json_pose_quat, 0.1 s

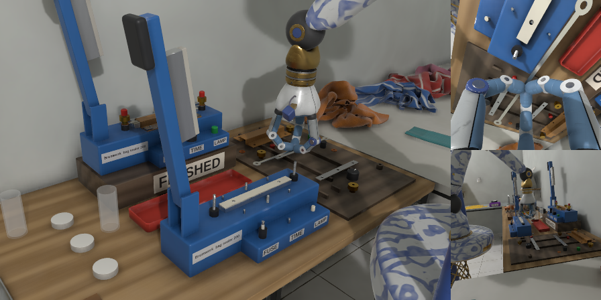R 361 281 115, 0 0 -100, 81 59 0, 1, tips 0 -10 132, 7 4 132, -6 4 133. Base. Camera -494 504 528, 90 -8 -43, -8 -100 3
{"arm": {"position": [0.361, 0.281, 0.115], "rotation": [0.002, 0.455, 0.890, 0.000], "gripper": 0.001, "thumb": [0.000, -0.010, 0.132], "index": [0.007, 0.004, 0.132], "middle": [-0.006, 0.004, 0.133]}, "base": [0.000, 0.000, 0.000]}

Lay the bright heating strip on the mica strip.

{"arm": {"position": [0.316, 0.321, 0.131], "rotation": [-0.002, 0.455, 0.891, -0.001], "gripper": 0.000, "thumb": [0.000, -0.006, 0.130], "index": [0.003, 0.002, 0.130], "middle": [-0.001, 0.001, 0.129]}}
